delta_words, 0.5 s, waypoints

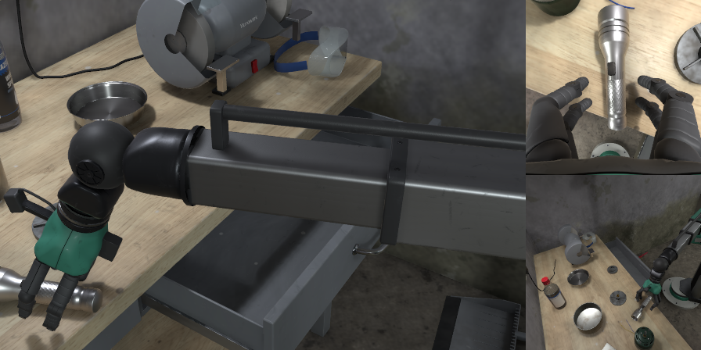R -276 599 580, -42 91 8, 19 0 98, 69, tips 18 -43 146, 18 43 147, -18 43 147, -18 -43 147. Camera 1509, -1 59 81, 100 1 0

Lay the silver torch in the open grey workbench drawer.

R left 1 down 2 away 2 tipright 1 close 11t500505500i500495500m500495500r500505500
